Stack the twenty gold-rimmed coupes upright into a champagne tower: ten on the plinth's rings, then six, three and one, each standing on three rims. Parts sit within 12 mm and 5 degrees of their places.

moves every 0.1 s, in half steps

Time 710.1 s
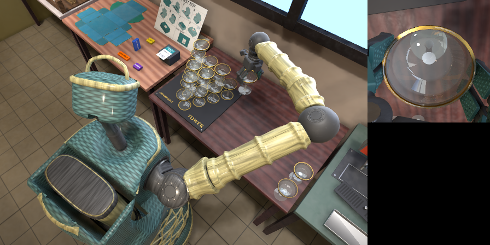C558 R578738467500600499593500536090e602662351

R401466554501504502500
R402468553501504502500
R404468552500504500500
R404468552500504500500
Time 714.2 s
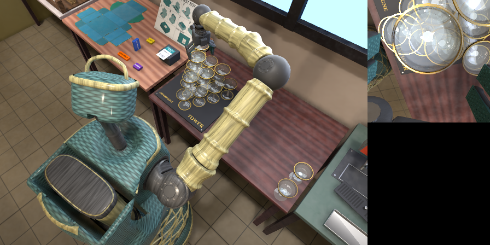C558 R519725498500600501596500527112e571649390

R564486429500494500500
R570504420500492500500
R572516419499492498500
R573524418499492498500
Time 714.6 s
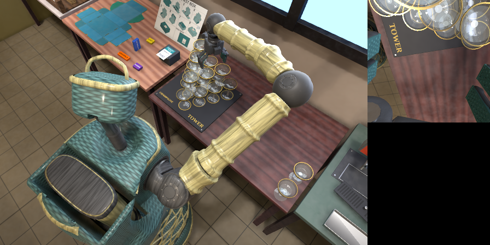C558 R535725479501600502594499533112e584649373

R572530419498492501500
R573534420498492501500
R571534422497494500500
R568534421499494498500
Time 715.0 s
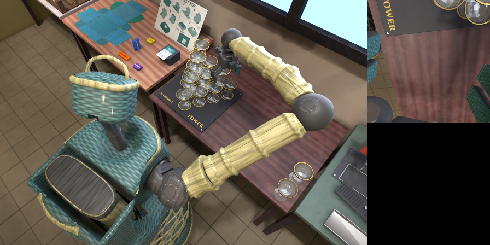C558 R551733462500600501592500538112e596654354

R568534421499492498500
R570536420499492498500
R571536422497492500500
R570534423498492501500
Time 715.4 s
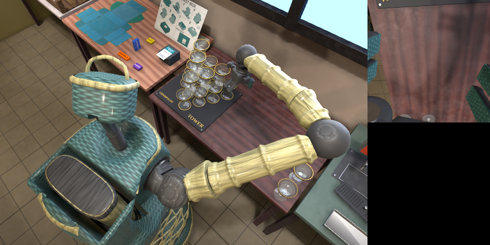C558 R566740445500600501590499544112e604661335

R571534422500494500500
R568534421499494498500
R570536420499492498500
R570536423499492498500
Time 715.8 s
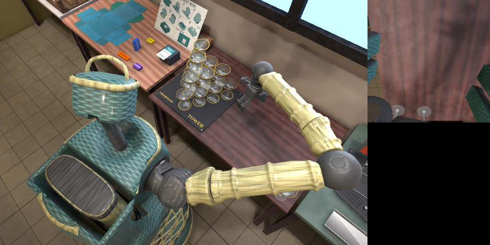C558 R580747431500600501588499548112e610671315

R570534420497492500500
R570534420497492500500
R570534423500494500500e506564408
R570536423499494498500e503566410
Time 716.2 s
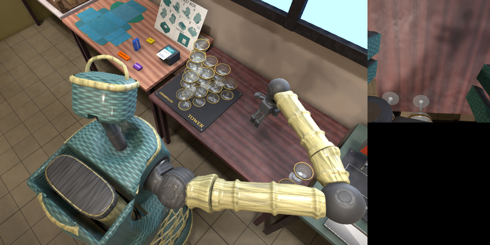C558 R595755414500600501585500553112e613683295

R570534423499492498500
R570534423499492498500
R568534421499494498500
R568534421499494498500
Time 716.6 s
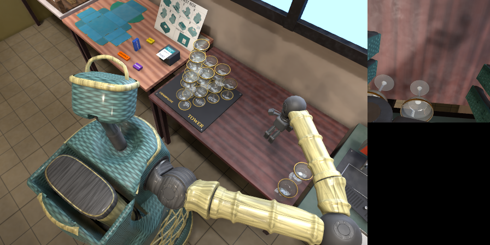C558 R612763395500600501581500558112e611697276

R570534423499492498500
R571536422499492498500
R571536422499492498500
R570538423499492498500
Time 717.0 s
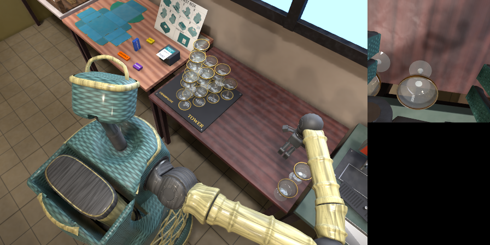C558 R627771378500600501578500563112e607711260

R568540424499494498500
R566542425499494498500
R561542432499494498500
R552542443499494498500
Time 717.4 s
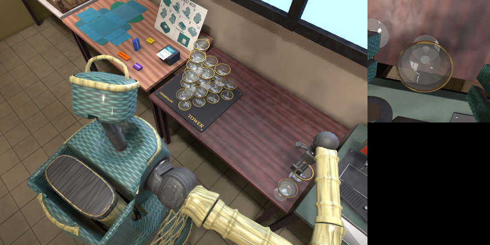C558 R640780364500600501575500566112e601724250

R535536464
R520526480499498498500
R505512494
hold
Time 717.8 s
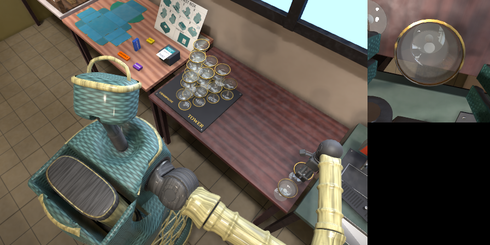C558 R646786358500600501573500568112e599727247

hold
hold
hold
hold
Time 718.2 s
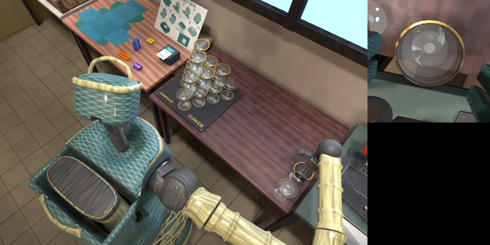C558 R645786358500600500573500568112e599727247

hold
R495500504
R495500504
hold
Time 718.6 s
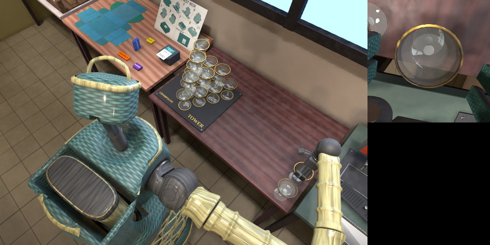C558 R644785359500600500573500568112e599727247

hold
hold
R505516496
R506530495
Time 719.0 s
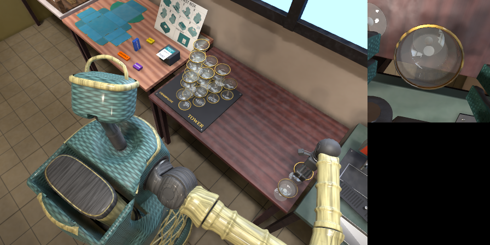C558 R644786359500600500573500568112e599727247

R506544495
R502544499
R498534501
R497520502
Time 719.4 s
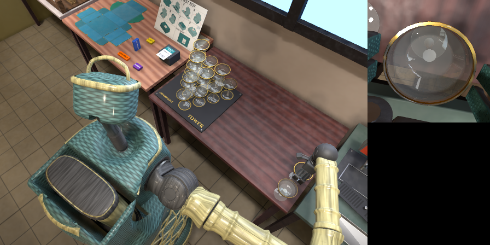C558 R646796358500600500573500568112e599727247

hold
R497500502
hold
R497498502500500500460
